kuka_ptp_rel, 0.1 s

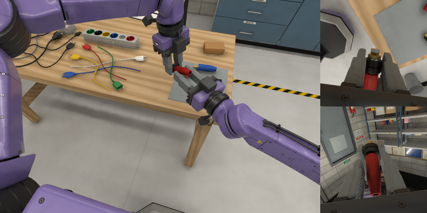R joints 59 41 106 121 -14 28 -115, 517 63 200, 62 79 0, -79 62 -2, 32. L joints 125 26 59 83 102 92 70, 547 98 189, -1 -13 -99, 79 -62 7, 27. Torso joints 673. Camera 120 20 576, 56 16 -81, 28 -96 0

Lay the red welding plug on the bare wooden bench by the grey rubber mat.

R: PTP_REL {A1 -2.63, A2 -4.45, A3 2.51, A4 0.55, A5 -2.42, A6 10.04, A7 2.61}
L: PTP_REL {A1 0.03, A2 -0.02, A3 0.01, A4 -0.05, A5 0.01, A6 0.07, A7 -0.04}
L: GRIP(0.0)
